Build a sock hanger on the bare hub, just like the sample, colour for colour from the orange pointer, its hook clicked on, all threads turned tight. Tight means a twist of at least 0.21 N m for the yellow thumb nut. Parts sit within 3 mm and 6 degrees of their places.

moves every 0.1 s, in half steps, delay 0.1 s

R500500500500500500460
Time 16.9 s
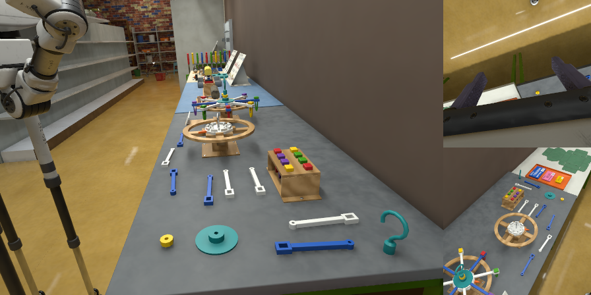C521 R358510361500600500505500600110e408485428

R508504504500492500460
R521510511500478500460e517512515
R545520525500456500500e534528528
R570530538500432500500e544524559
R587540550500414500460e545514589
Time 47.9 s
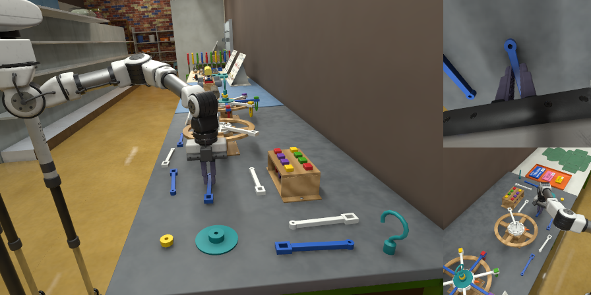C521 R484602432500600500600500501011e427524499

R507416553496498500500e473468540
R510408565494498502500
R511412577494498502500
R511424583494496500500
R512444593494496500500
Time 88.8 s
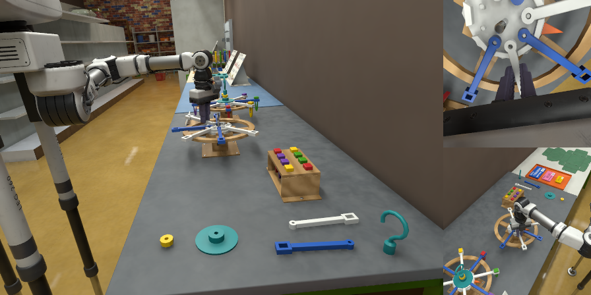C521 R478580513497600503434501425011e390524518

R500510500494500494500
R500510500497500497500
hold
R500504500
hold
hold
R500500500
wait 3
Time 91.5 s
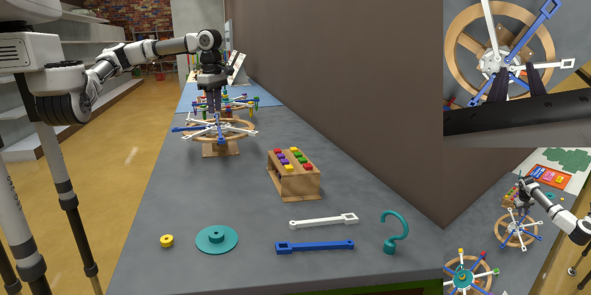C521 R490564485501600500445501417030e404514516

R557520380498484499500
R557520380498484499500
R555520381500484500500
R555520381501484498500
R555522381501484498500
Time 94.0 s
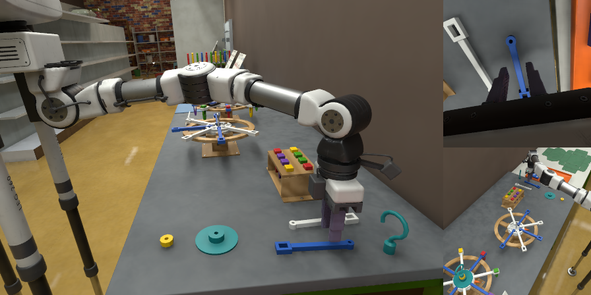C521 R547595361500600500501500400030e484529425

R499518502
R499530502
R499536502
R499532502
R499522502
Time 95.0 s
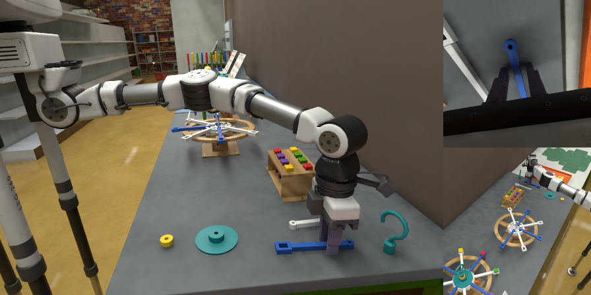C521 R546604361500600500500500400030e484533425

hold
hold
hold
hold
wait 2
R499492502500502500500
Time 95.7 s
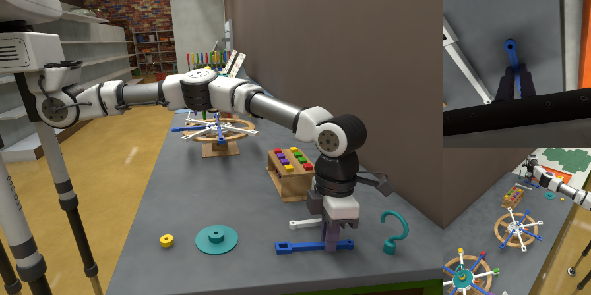C521 R546604361500600500501500400011e484533426

R497480509500506500500
R492460529500518500500
R487446552501532503500
R478438577501546504500
R473436594501558504500
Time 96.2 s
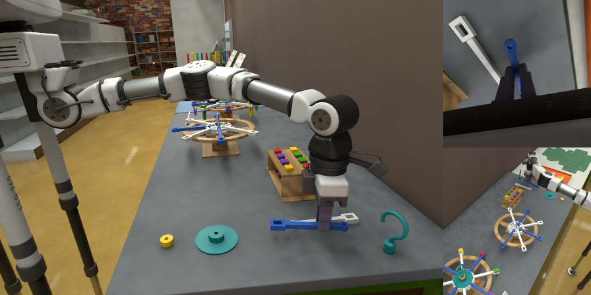C521 R544595369500600500483500401011e484528433

R471436604501566504500
R470440608501568504500
R467452611503570505500
R468464616503572503500
R466476621503574503500
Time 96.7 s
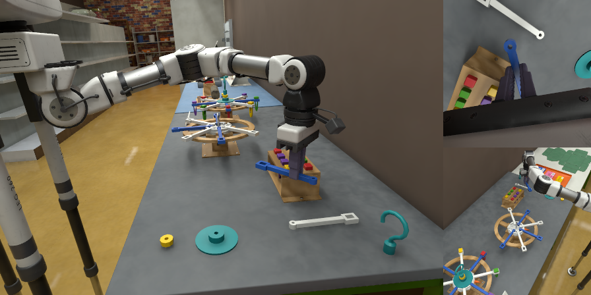C521 R536580397498600502430500429011e477519459

R467484624503576503500e449502597
R467490624505576504500e444504591
R467492624505576504500
R465490623506576502500
R467488624504578501500
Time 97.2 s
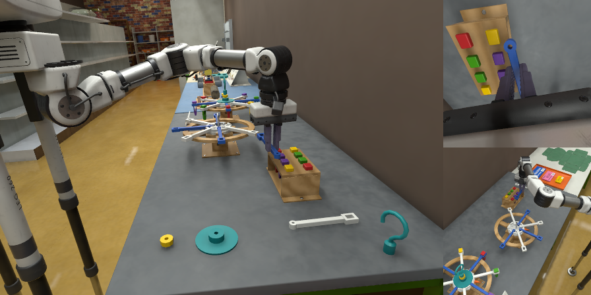C521 R527577429500600507401500490011e463517484

R467490624504578501500
R467490624504576499500
R468490622504576499500
R466490621504576499500
R466492621504576499500
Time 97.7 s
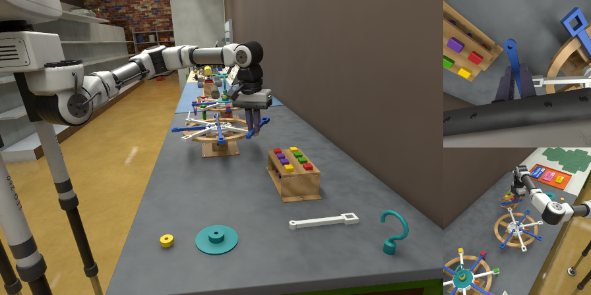C521 R519574462507599508418501557011e441518504

R466494621503578499500
R468496620503578497500
R467500618503574497500
R470506602503566499500
R477514581501552498500
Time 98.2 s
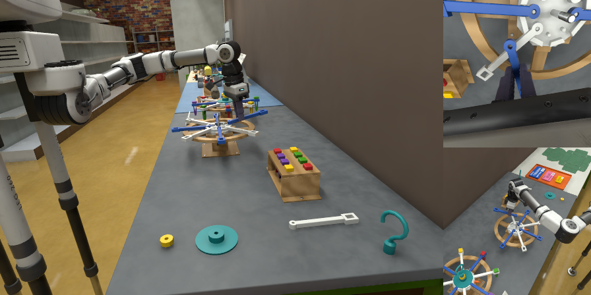C521 R510573493514599504472500596011e418523515

R488518549501534498500
R492518523500516500500
R497510508502506501500
hold
hold
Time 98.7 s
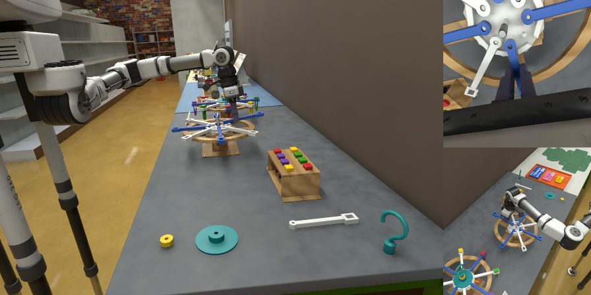C521 R508576502515599501493500600011e411528518

hold
R503500499501500498500
R504502499
R504506501499500497500
R502508501
R500510500499500502500
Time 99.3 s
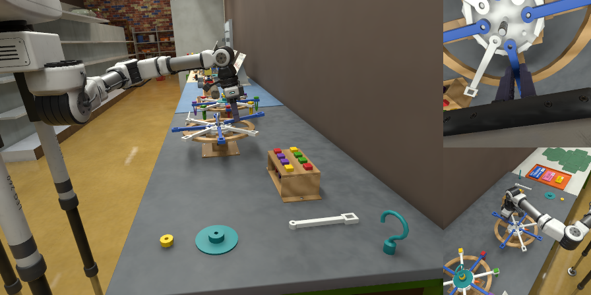C521 R509577502516599501494500600011e411528518

R500512500499500508500
R501512498499500515500
R501510498499500516500
R501510498499502515500
R501510498500500513500
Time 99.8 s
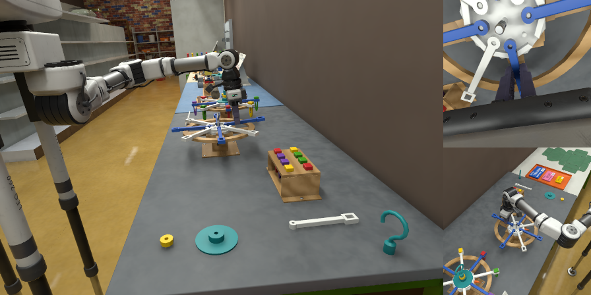C521 R509580502508600500494500600011e415528517

R501510498499500508500
R500508500
R500506500
hold
hold
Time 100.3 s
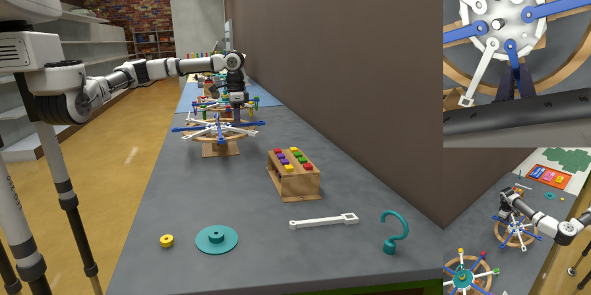C521 R509582502501600500494500600011e419528516

R501502498500500500519
hold
hold
hold
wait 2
R499494502
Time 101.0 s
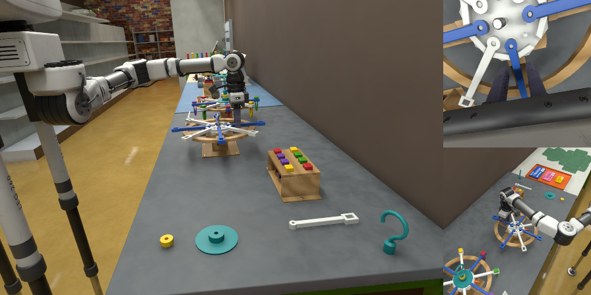C521 R509582502501600500494500600030e419528516

R500482500
R504470489
R510462465
R520466435
R529478406500498500500
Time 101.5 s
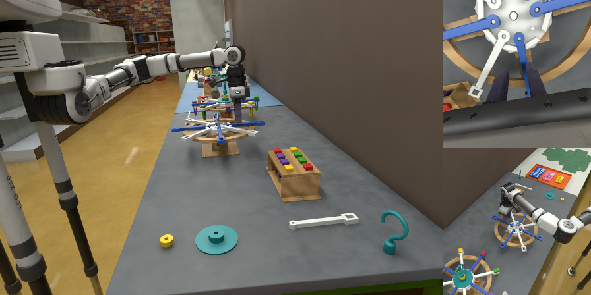C521 R510575498502600500494500600030e420525515

R535490383
R538498374500498500500
R539500372
R538502374
R537504371500498500500
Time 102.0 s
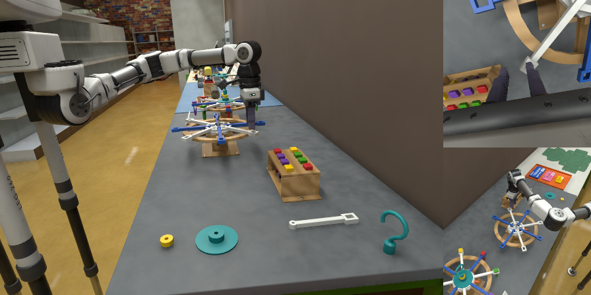C521 R519574466501600500493500600030e436522508

R537506371
R539508372
R538510374
R537510371498498499500
R537510371
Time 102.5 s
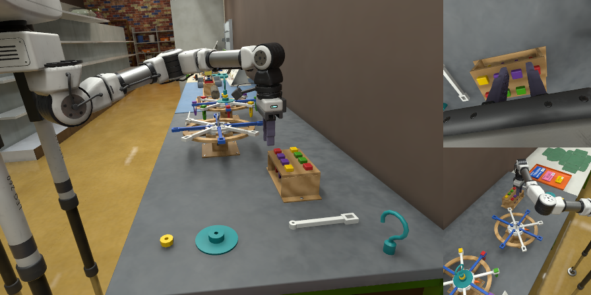C521 R529576433501600501492500600030e457521492

R539510372500498500500
R538510374
R535516377500498500500
R533528382
R531546394
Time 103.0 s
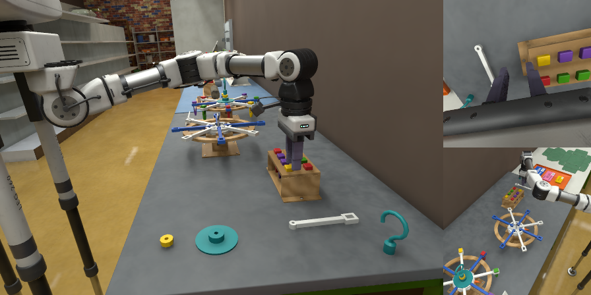C521 R538579399500600500489500599030e475523467

R526568410500500500500
R521572431
R513558456
R508534477
hold
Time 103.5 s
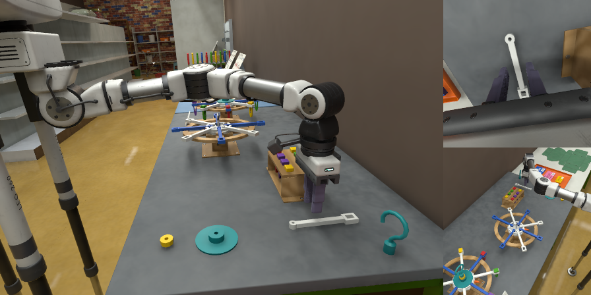C521 R544594380500600501489499599030e483531447

R503502499
hold
hold
R499506502
R497512501
R497520501
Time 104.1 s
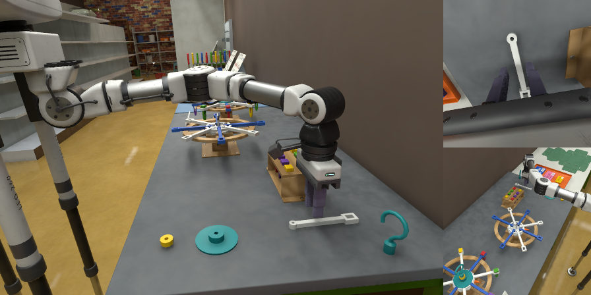C521 R544595380500600500489500599030e483532446

R498526499
R498530499
R498530499
R497522501
R500514500
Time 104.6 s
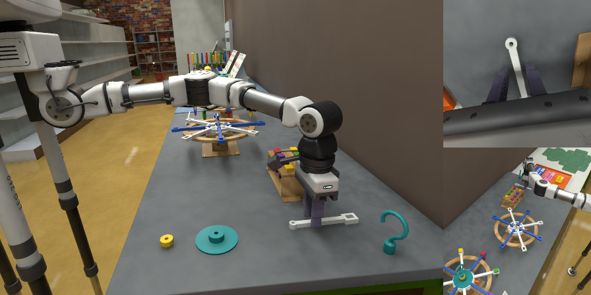C521 R543602380500600500489500599030e483535446

R500506500
hold
R500500500500502500470
hold
hold
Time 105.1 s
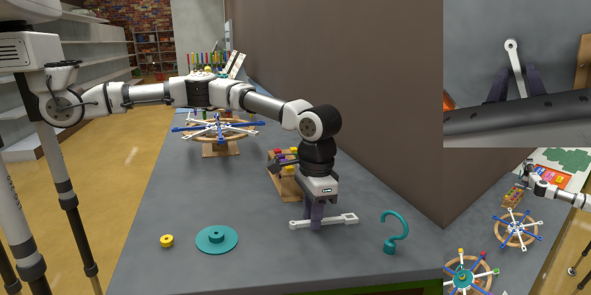C521 R543603380500600500490500600029e483536446

hold
hold
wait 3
R499488502
R498472506500498500500
R496442518498496499500
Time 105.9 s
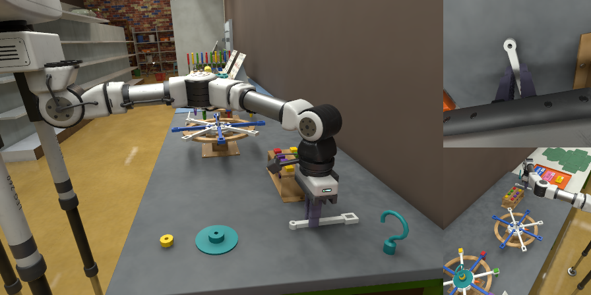C521 R543603380500600500490500600011e483536446

R491418533498494499500
R485402552500492500500
R480404567501490498500
R473426588501486498500e464462583
R466450607501482498500e456476595
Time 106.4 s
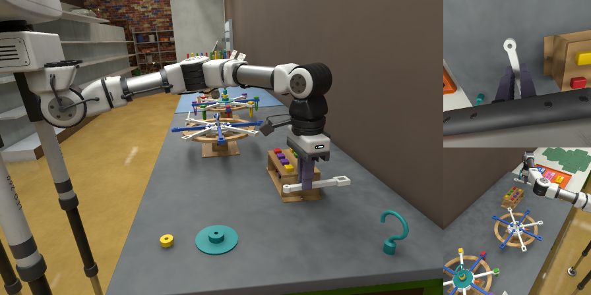C521 R540582390502600500484501599011e479525457

R464468621501482498500
R462474626501480496500
R459480628501480496500
R461480628503480497500
R461480630503480499500
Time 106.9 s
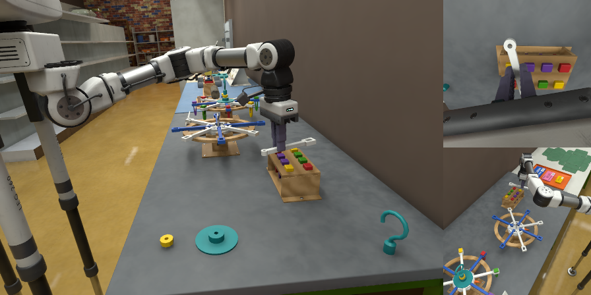C521 R531573421505600501468501595011e464519484

R461480630501478498500
R459480628501478496500
R459480628503480497500
R459480628503480497500
R459480628503480499500
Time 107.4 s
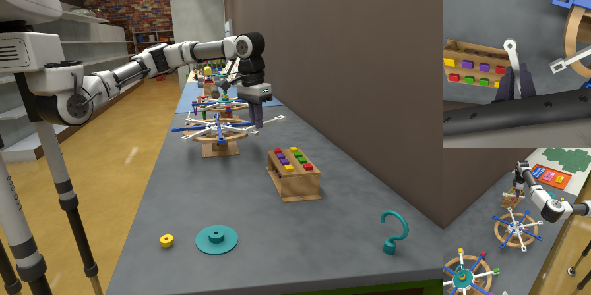C521 R520568455508600504451501587011e442516503

R459480628503480499500
R459480628503480497500
R459480628503478497500
R459482628503480497500
R461488622503480497500
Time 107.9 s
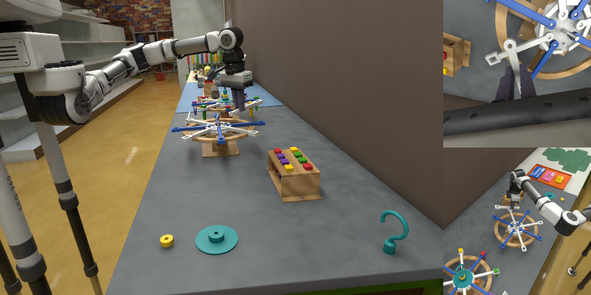C521 R510562489510599507435501576011e420515513

R464498613503482499500
R471518585503486499500
R482542555503492499500
R494558525502496501500
R500564506502498501500
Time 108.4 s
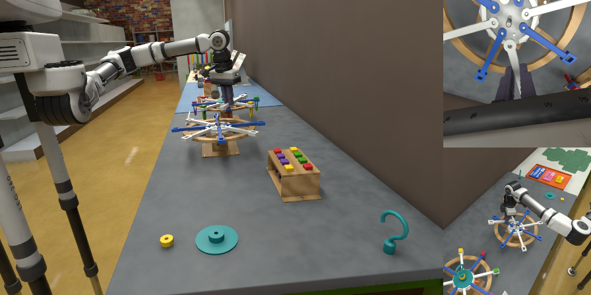C521 R502565514510599510425501567011e407518516

R500552500
R498534499
R500516500
hold
hold
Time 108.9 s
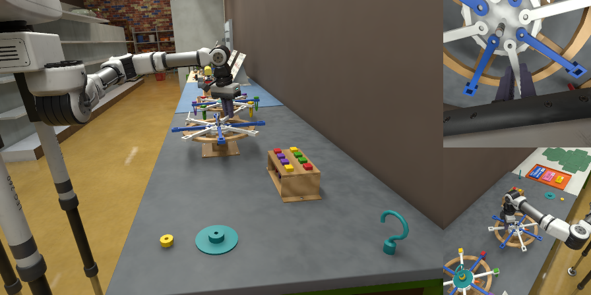C521 R502576515510599511425500566011e406523518

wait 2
R504500499
R504502499
R503506499
R500510500499502502500
R500510500496502505500
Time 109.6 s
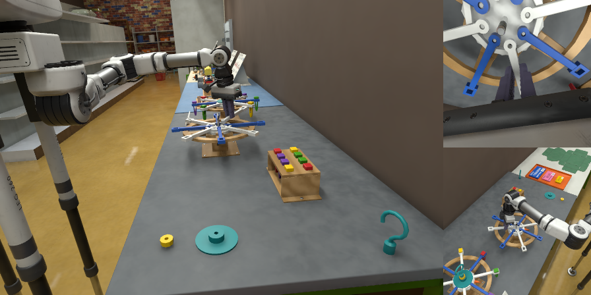C521 R503577515510599511425500566011e407523517

R502512501491500508500
R501512498489500509500
R500512500489500509500
R500510500489500509500
R500510500491500508500
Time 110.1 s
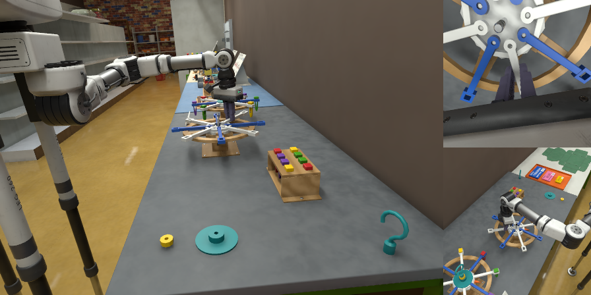C521 R503580515504600504425500566011e411525517

R500510500
R500508500
hold
hold
R500500500
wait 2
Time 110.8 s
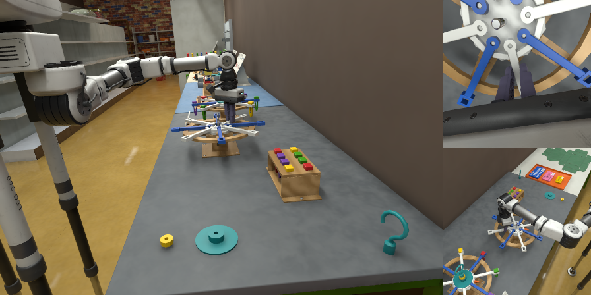C521 R503581515500600500425500566011e413526517

hold
R500500500500500500519
hold
hold
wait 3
R500496500500500500520
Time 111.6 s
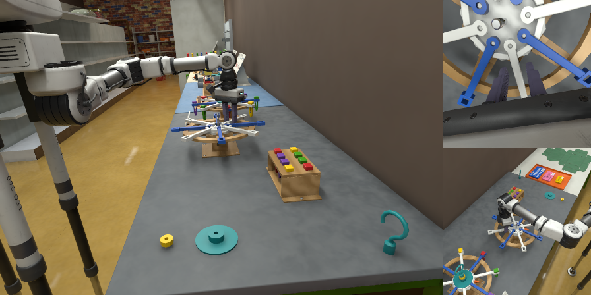C521 R503581515500600500425500566030e413526517

R501488498
R499472489
R499448470
R497434446
R494436418
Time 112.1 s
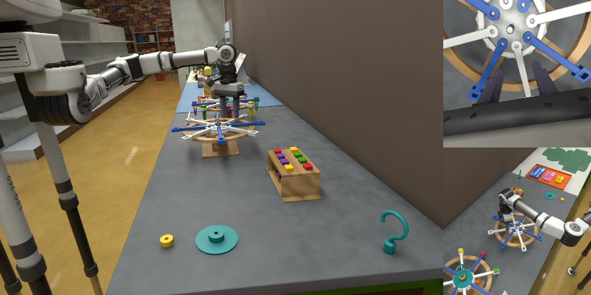C521 R503573511500600500425500566050e413523517

R493454394
R493482382500500500500
R492506373
R491520370
R493526369
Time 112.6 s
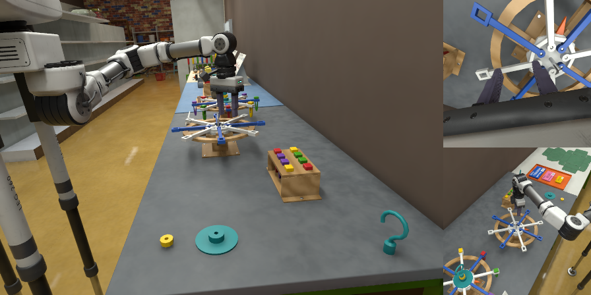C521 R500567481500600501425500566050e416517514

R493530369
R493530369
R491530368
R491530368
R491530370
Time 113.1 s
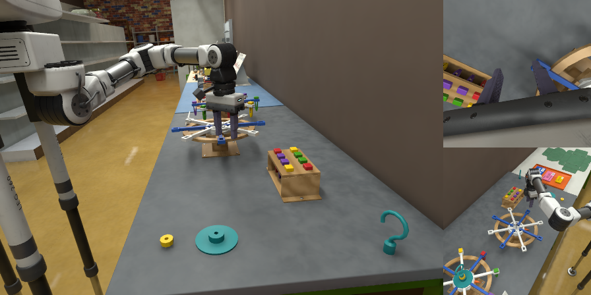C521 R497575447500600500425499566050e430516509

R493530369499500497500
R491530368
R491530368
R491530370
R491530368
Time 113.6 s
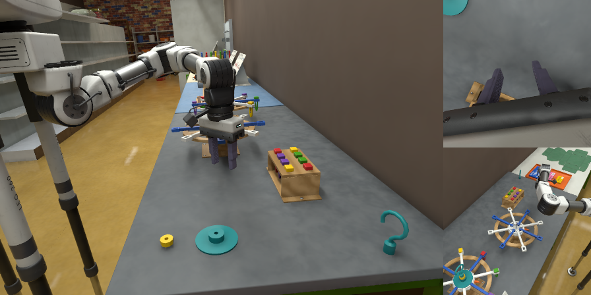C521 R495583413500600501425500566050e452516495

R491530368
R491530370
R491532377
R492528392
R493520420
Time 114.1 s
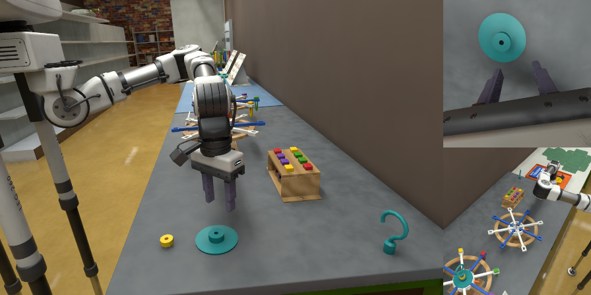C521 R492591379500600501425500566050e473519469

R495514452
R498506480
hold
hold
hold
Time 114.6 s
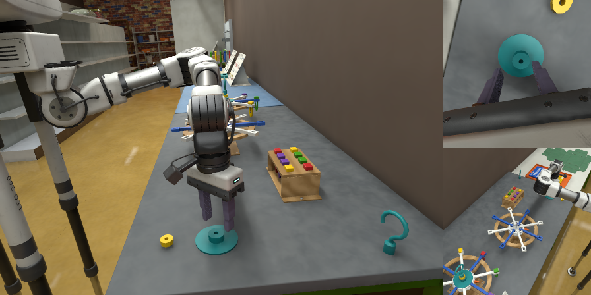C521 R491594370500600500425500566050e478521458

R499504502
R497510503
R492520504
R492530504499500502500
R494534504
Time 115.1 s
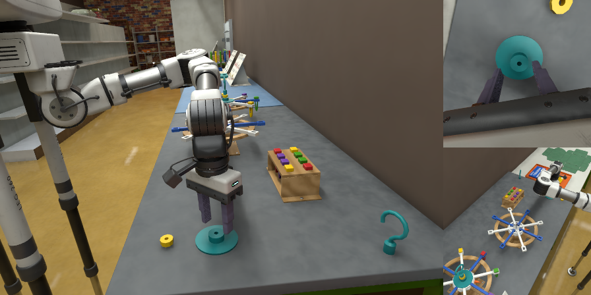C521 R490596371500600500425500566050e478522459

R495532503
R497524501
R500516500
hold
hold
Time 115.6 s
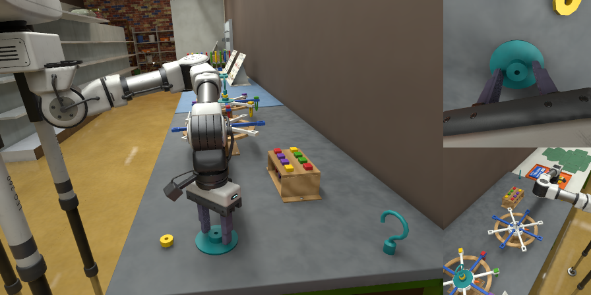C521 R489603372500600500425500566050e479525459

R500500500500500500460
R500500500500500500460
R500500500500500500460
hold
R500500500500500500464
hold
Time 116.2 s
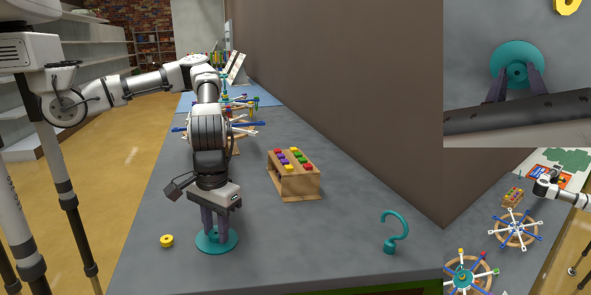C521 R489603372500600500425500566032e479525459

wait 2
R499490502
R501478511
R501464536
R500454563
R501450591
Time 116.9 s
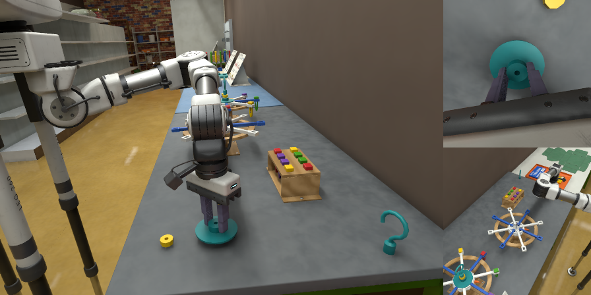C521 R489598377500600500425500566032e477523462

R501450610
R502452621
R500454625
R500456626
R500458626
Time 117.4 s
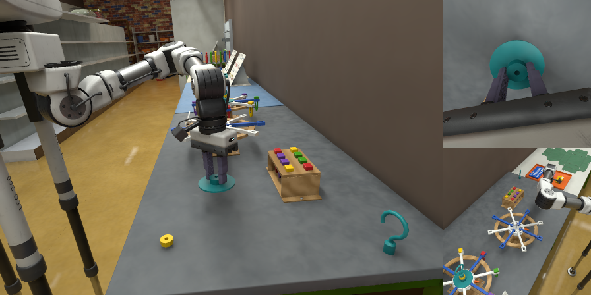C521 R490585406500600499425500566032e460516487

R500462626
R500464626
R502464627
R500466626
R500468626
